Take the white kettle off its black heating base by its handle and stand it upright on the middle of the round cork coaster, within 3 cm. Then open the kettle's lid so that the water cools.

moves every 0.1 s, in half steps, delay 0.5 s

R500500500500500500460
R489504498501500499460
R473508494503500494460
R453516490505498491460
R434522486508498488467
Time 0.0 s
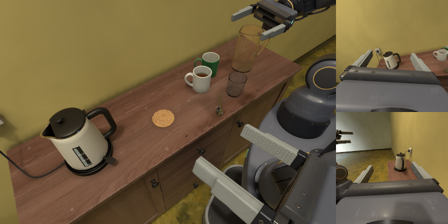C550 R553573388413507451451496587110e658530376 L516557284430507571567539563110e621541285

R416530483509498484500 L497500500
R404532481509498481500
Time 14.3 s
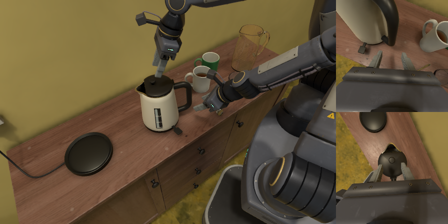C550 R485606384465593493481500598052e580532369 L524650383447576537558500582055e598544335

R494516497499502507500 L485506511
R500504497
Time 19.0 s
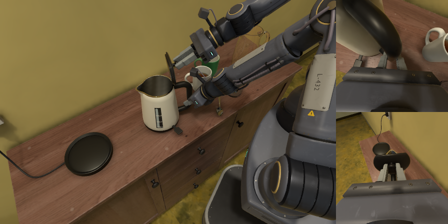C550 R501603387417553484481500598022e615530409 L513654391451579537560500580024e582546344

hold
hold
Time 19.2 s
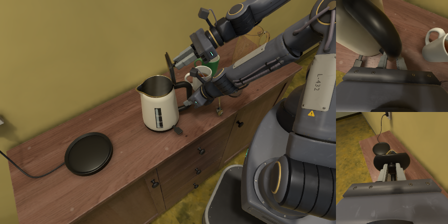C550 R501603387417553484481500598022e615530409 L513654391451579537560500580024e582546344

R500498497500500500540
R507494498501500499540 L509498490
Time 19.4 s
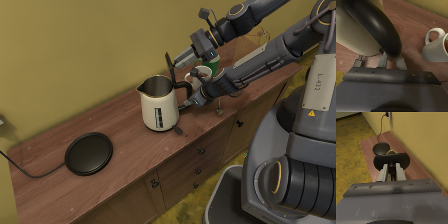C550 R501603387417553484481500598022e615530410 L513654391451579537560500580024e582546344

R516488501501500499540e516480458 L520496481
R527474500500498500534e534476447 L532492467
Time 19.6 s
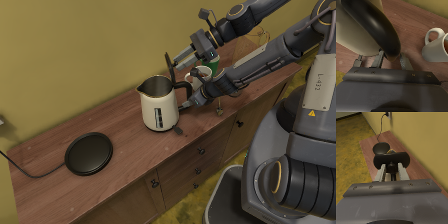C550 R502603387417553484481500598041e615530410 L513654392451579537560500580049e583546344

R536466503e546480450 L540486456500500500540
R537454504 L526476442500500500540e536480463
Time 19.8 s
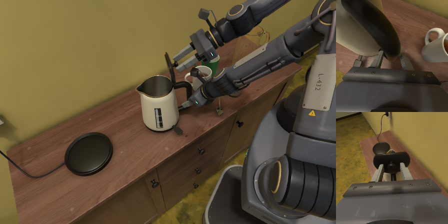C550 R502603387417553484481500598053e615530410 L513654391451579537560500580049e583546344

R533444503500500497500 L502466432500500500540e515470457
R524444503 L484464431500500500540e494464456
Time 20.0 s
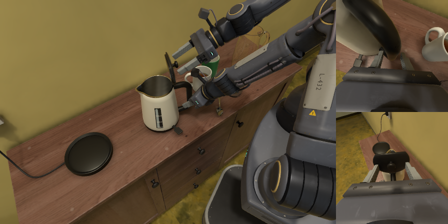C550 R502603387417554484481500598083e615530408 L514654390451579537560500580049e584546344

R519450503501502496500 L479466440500500500540e484464458
R513458504 L479472451500500500535e480470466
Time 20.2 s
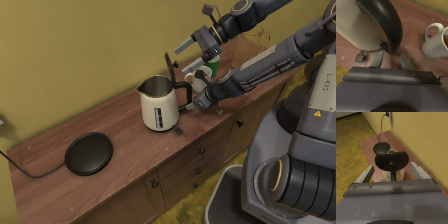C550 R505600388417554484481500598110e619527403 L518653387451579537560500580049e588546342

R510472501 L486480468e485480475
R506484500 L491488481e491490486
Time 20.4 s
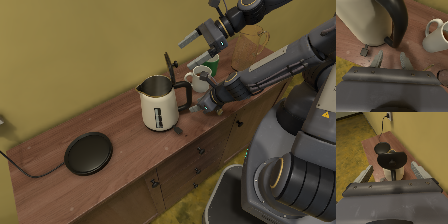C550 R509595388417554483480500598110e625525398 L520650380451579537560500580053e592544338

R503492497 Le497496494
hold
